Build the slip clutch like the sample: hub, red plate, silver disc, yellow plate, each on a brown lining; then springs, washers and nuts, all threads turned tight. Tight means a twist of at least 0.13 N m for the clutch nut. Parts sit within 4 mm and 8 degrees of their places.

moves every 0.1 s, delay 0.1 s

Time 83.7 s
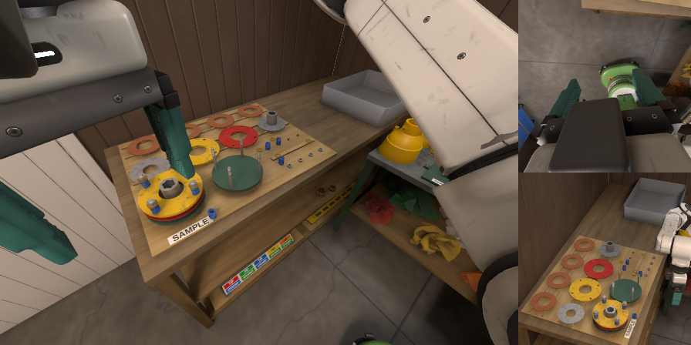C544 R473536276500600500561500579094e530496334

hold
B502500499
B505500496
B511500493
B516501490
B521501486
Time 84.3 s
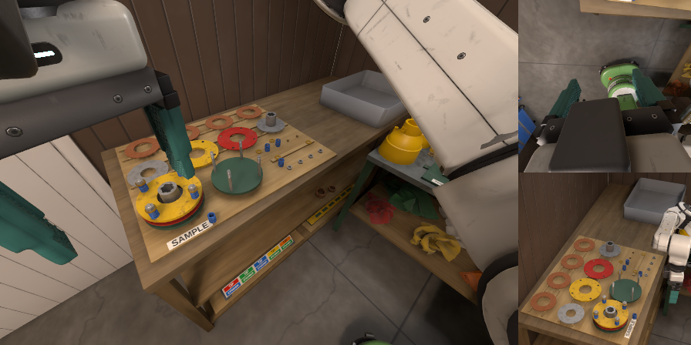C544 R468537283500600500563500578094e526497339

B526500483
B530500480
B533501478
B536501477
R500500500 B538500475
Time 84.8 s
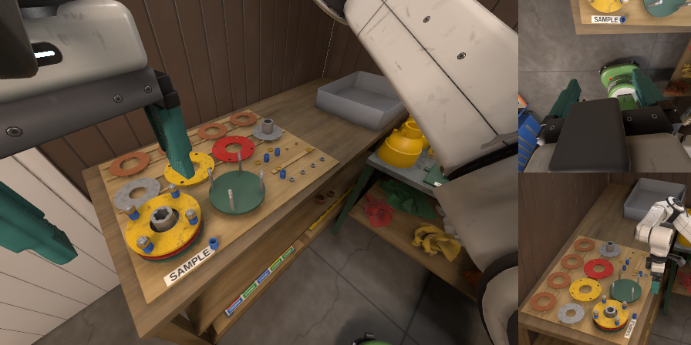C544 R471537283500600500563500578094e528497339

B539500474
B539501474
B538501475
B537501476
B535500477
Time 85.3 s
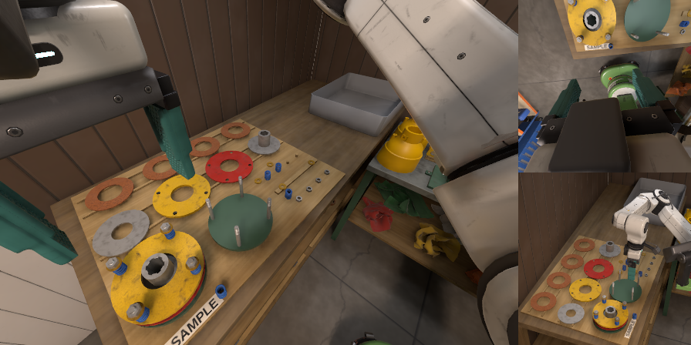C544 R469534284500600500564500577094e528494337

B533500478
B529501481
B525501484
B520500487
B515500490
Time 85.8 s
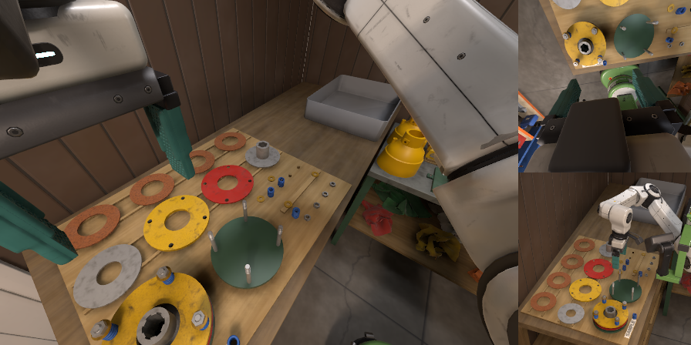C544 R472536279500600500563500578094e530496335

B509500494
hold
hold
hold
hold
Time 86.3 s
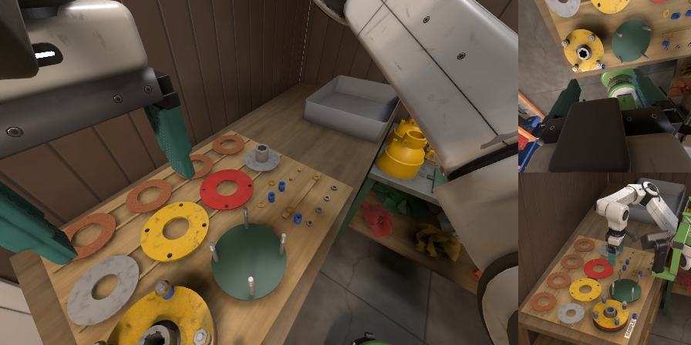C544 R473535276500600500561500579094e530495333

R494496506500500500460
R487495512500500500460
R478508520500500500460
R471524526
R468533529
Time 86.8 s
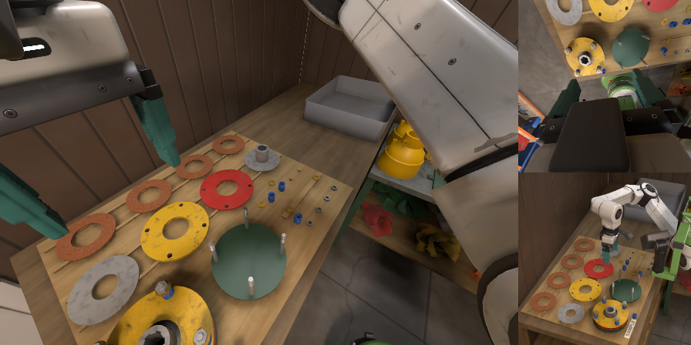C544 R465538283500600500561500579090e527499334

R469535528500501501460
R470536528500501501465
R470536528
R470536528
R469537527
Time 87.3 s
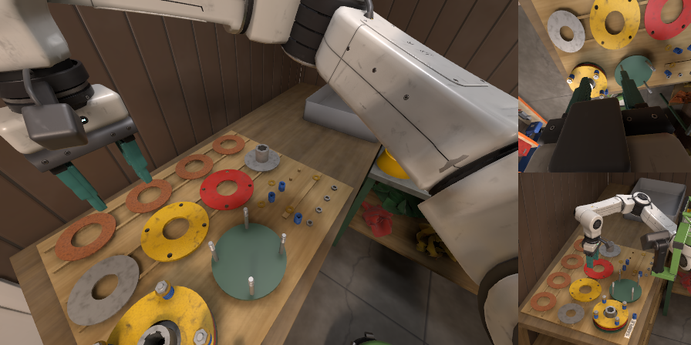C544 R449557298500600499562500578046e521511336

R469537527
R470537527
R470537527
R470537527
R470537527
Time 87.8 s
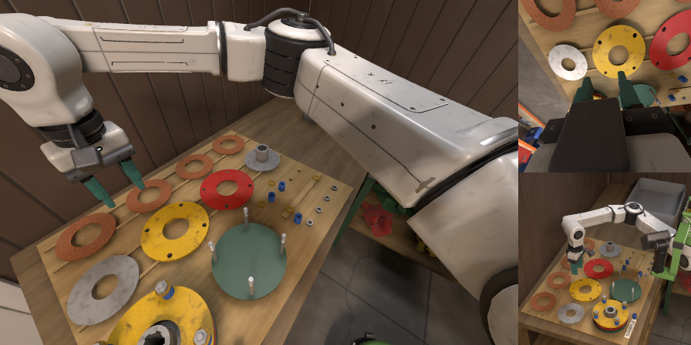C544 R433577312500600499562500578046e512522334

R471537527
R470538527
R470538527
R470538527
R471536526
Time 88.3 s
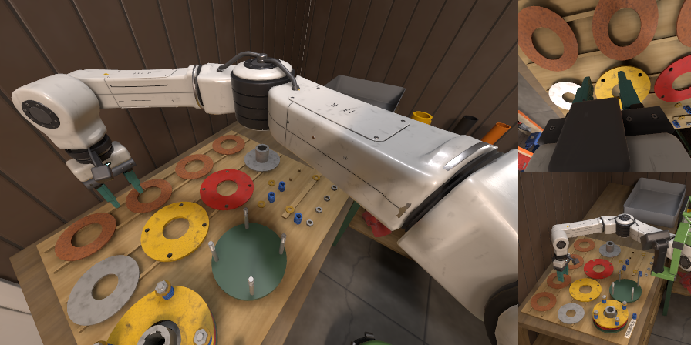C544 R417597326500600499562500578046e499534326

R475532522
R480525518
R488514510501501501500
R495504503
hold
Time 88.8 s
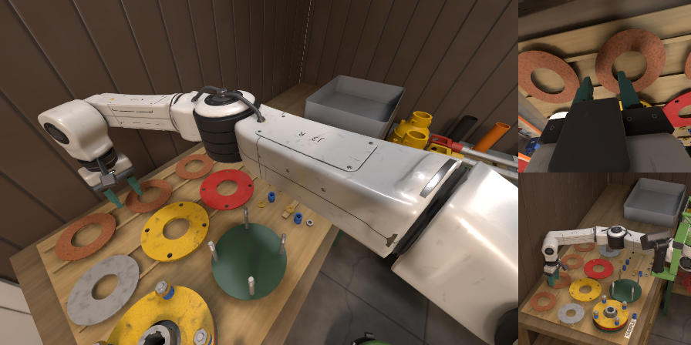C544 R409608334500600500563500578046e489540318

hold
R499499500500500500500
R500501500
R500509499
R501518500
R500519500
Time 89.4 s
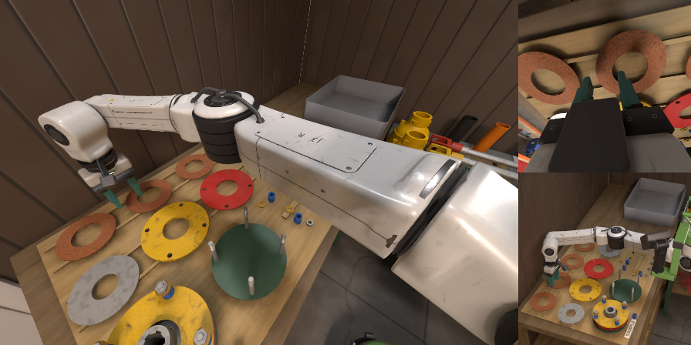C544 R409610334500600500563500578046e489542317

R500514500
R500507500
R501503500
hold
R500499500500500500460
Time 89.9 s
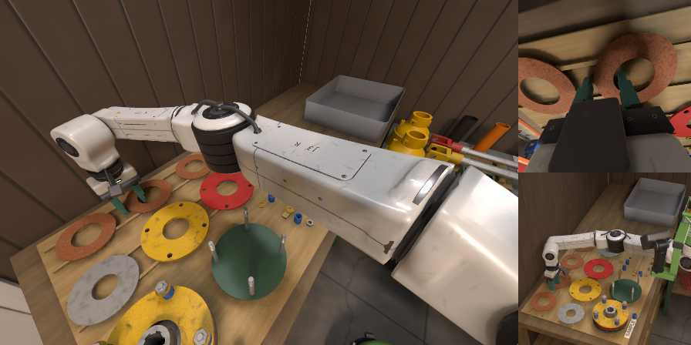C544 R409616334500600500563500578046e489544316

R500499500500500500460
R500499499500500500460
hold
R500500500500500500460
R500500500500500500465
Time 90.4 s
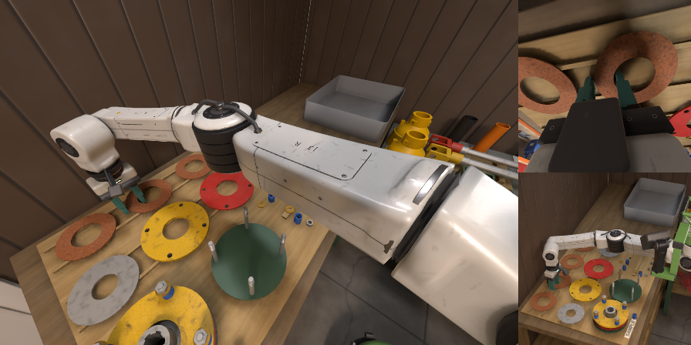C544 R409616334500600500562500578034e488544316

hold
hold
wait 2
R503488498
R508476495
R520469489
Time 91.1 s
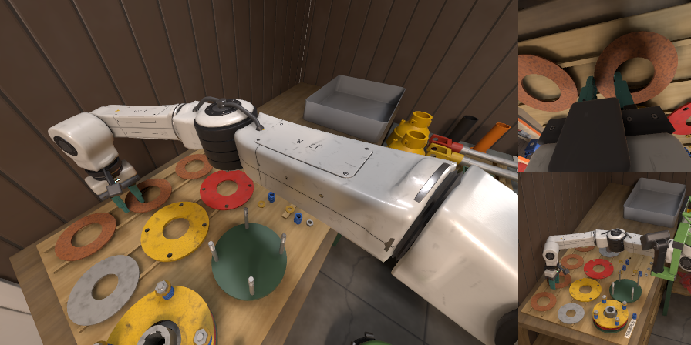C544 R410611333500600500563500578033e491541319

R532470481
R540473476
R542475474
R543478473
R543479473
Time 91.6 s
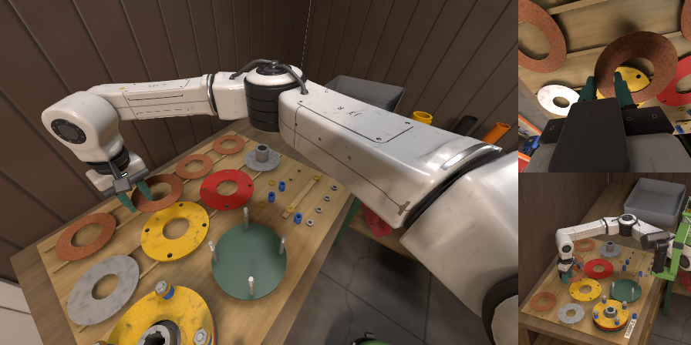C544 R430597321499600500563500578033e511533334

R543481473
R544482473
R544484473500499499500
R544484473
R544485472
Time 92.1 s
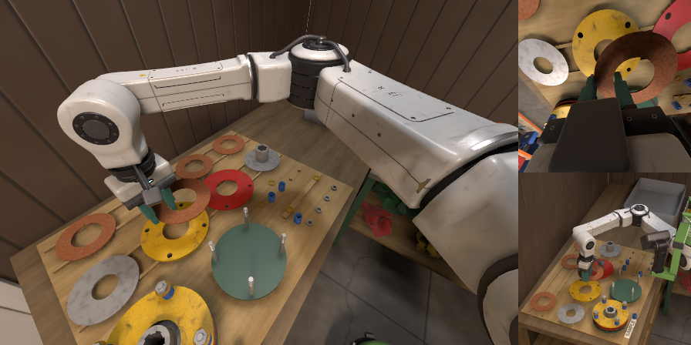C544 R452589307500600501562500579033e528527340

R545486472
R545488472
R545490472e526497505
R545492472
R543496472
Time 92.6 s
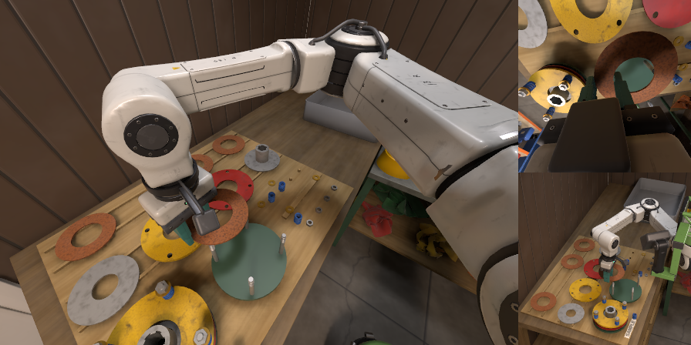C544 R476583293500600501562500579033e542523343

R536503477
R526510483
R514508491
hold
hold
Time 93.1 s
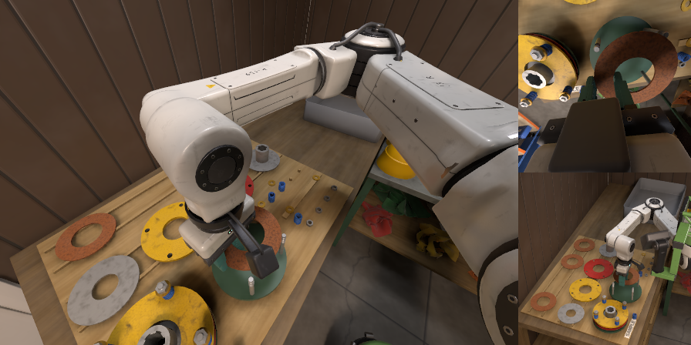C544 R488586286500600500562500579033e547524343

hold
R500512499
R500524499
R500531499
R500532499
R500533500
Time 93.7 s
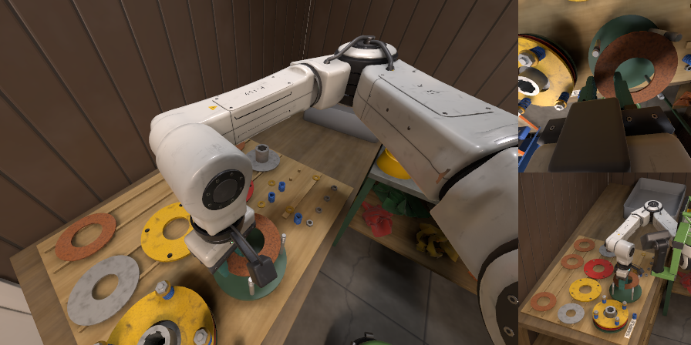C544 R488596285500600500562500579033e546531343

R500531500
R500525500
R500518500500500500510
R500509500500500500508
hold
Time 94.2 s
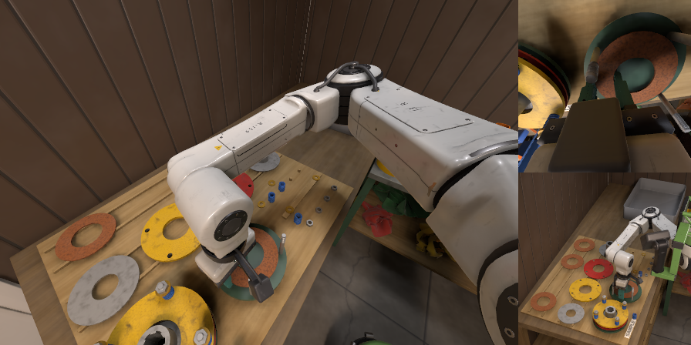C544 R488609285500600500562500579033e545538343

hold
hold
hold
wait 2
R501483501500503500521
R501466503500507500500e507485502
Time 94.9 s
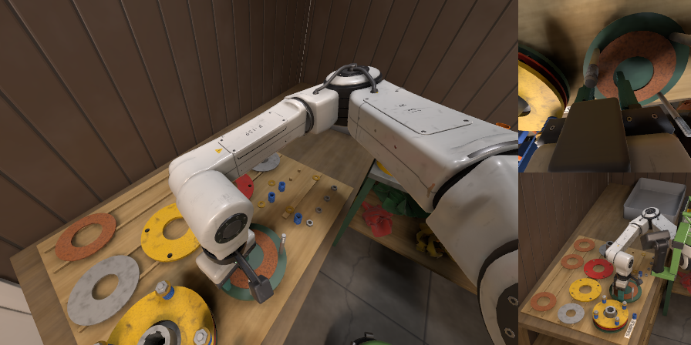C544 R488609285500600500562500578041e545537343

R502455512500511500500e515477502
R503454521500515500500
R505457533500516500500
R507464542500517500500
R508473549500517500500
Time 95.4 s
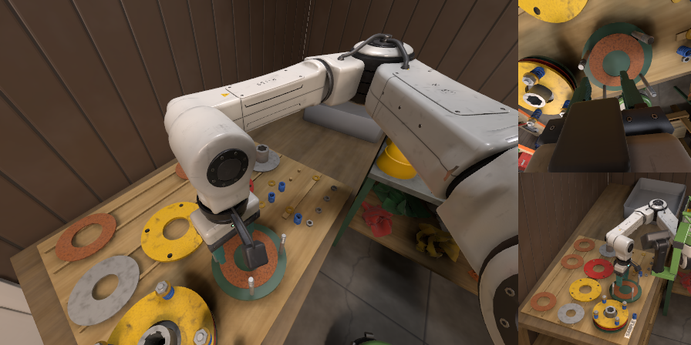C544 R489587296500600500579500562062e559524343

R508481552500517500500
R508488555500516500500
R509493556500516500500
R509497556500517500500
R509501556501517500500
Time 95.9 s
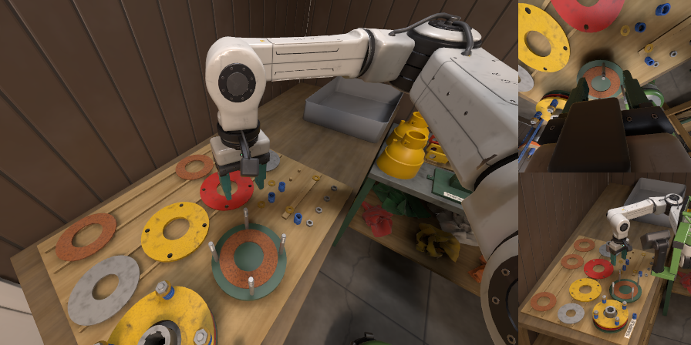C544 R494579327500600499595500532062e576522341

R509504556501516500500
R508506556501516500500
R508509555500517500500
R508511554500517500500
R509513554501516500500
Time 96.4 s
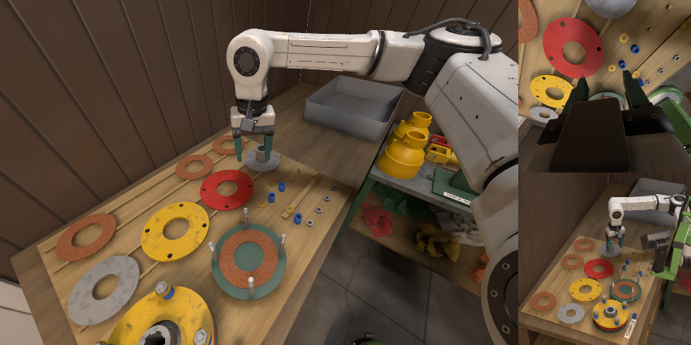C544 R498582354500600499600500505062e579524340

R508515554501516500500
R508519552501516500500
R507522549501516500500
R505525540501514500500
R503524528501511500500
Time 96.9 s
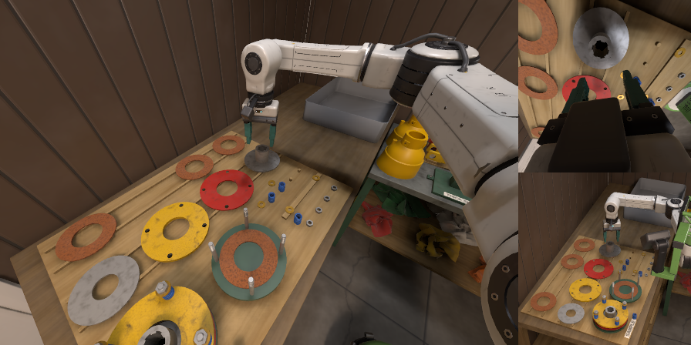C544 R502592381500600499597500476062e574530341

R501515514501506500500
hold
hold
R500500500
R500502500
